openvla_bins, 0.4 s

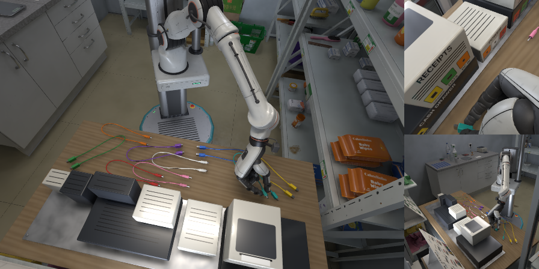R 231 212 758, 55 77 32, -83 47 28, 0, tips 21 52 176, 23 79 178, 9 64 89, -14 61 79, -31 59 72. Base. Camera 810, 5 -57 -82

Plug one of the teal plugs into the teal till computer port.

119 122 126 137 178 115 0 128 128 128 128 128 128 128 128 128 128 128 128 128 128 128 128 128 128
